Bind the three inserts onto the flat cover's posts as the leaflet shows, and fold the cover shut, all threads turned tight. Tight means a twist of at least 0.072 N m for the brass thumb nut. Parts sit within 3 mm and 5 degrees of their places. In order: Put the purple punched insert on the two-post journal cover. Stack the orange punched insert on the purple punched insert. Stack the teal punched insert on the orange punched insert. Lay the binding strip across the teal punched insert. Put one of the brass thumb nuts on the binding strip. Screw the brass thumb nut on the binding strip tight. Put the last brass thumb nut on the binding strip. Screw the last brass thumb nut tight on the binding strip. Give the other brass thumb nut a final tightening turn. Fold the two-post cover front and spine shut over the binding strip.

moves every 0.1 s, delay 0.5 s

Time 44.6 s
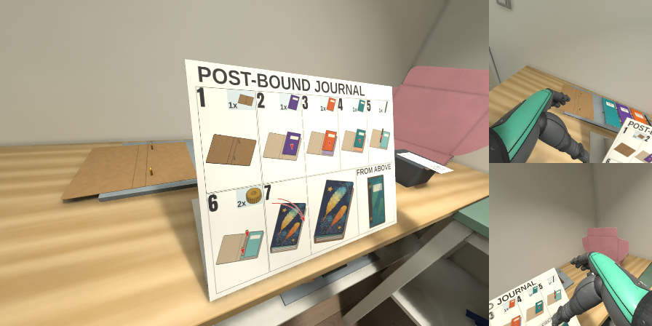C531 R593479296442559555553476581096t515488623i521606624m504606625r487607622l472604602e630530211 L449495270556561555576487437096t515512623i521394624m504394625r487393622l472396602e380517204 E484506

hold
R500498499 L500498499
R500495499e500495497 L500495499e500497501
R501491498e500490493 L501491498e501493501
R501487497501500500500e501486491 L501487498501500500500e501489499
R501485497e502482491 L500484498e501486497
R500481498e503478490 L500481498e501482494
R500479499e503474490 L500479499e502479493
R500477499e503472492 L500477499e502477494
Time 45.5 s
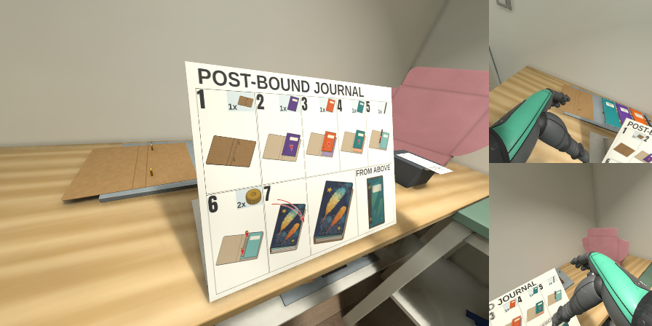C530 R593479297442559555553476581096t515488623i521606624m504606625r487607622l472604602e630530211 L449494271556561555576487437096t515512623i521394624m504394625r487393622l472396602e380517205 E484506

R500474500e503471495 L500474500e503475496
R500476500e503474495 L500476500e503478497
R500480500e503477495 L500480500e502481496
R500481500e503478493 L500481500e502480494
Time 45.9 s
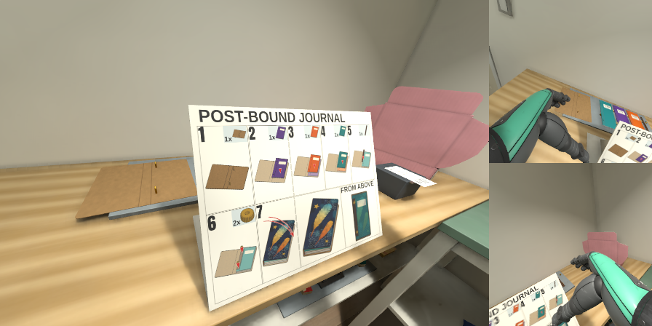C527 R592483302441559556552475582096t515488623i521606624m504606625r487607622l472604602e630533214 L447498276556561556577488437096t515512623i521394624m504394625r487393622l472396602e380522208 E484506

R500480499e503477493 L500480499501500500500e502479493
R500479499501500500500e503476494 L500479499e502479493
R499478500e503474493 L500478500e502477492
R499478500e503473493 L500478500e502476493
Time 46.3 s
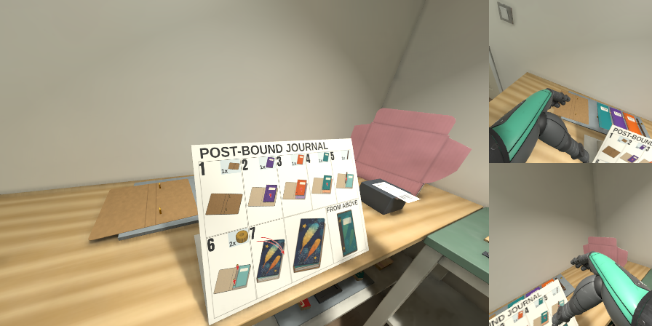C523 R590486309441559555552475582096t515488623i521606624m504606625r487607622l472604602e629534219 L446501281556561556577488437096t515512623i521394624m504394625r487393622l472396602e379525212 E484506

R500479500e503473494 L499478500e502476493
R500478500e503473494 L500478500e502476493
R500477500e503472495 L500478501e503476494
R500477500e502472496 L500477500e503476495
